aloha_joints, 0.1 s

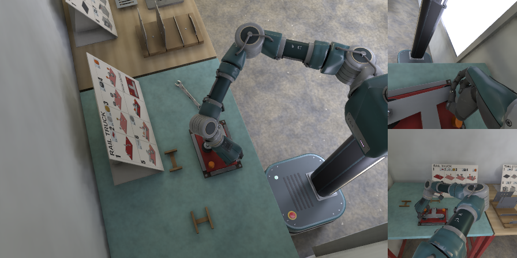R joints 90 38 -108 85 129 -76 -101, 480 -96 51, 1 -1 -100, -73 69 -1, 1, tips 17 35 106, 20 57 108, 7 43 66, -10 41 58, -21 39 53. Torso joints 716. Base. Camera 731 291 1245, -12 -40 -91, -96 29 0
[1.564, 0.665, -1.886, 1.484, 2.247, -1.318, -1.759, 0.01, 0.017, 0.035, 0.106, 0.020, 0.057, 0.108, 0.007, 0.043, 0.066, -0.010, 0.041, 0.058, -0.021, 0.039, 0.053, 0.716, 0.000, 0.000, 0.000]

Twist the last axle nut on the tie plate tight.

[1.597, 0.804, -1.926, 1.643, 2.221, -1.006, -1.378, 0.00, 0.019, 0.042, 0.102, 0.020, 0.049, 0.104, 0.007, 0.043, 0.064, -0.010, 0.041, 0.057, -0.021, 0.040, 0.052, 0.715, 0.000, 0.000, 0.000]
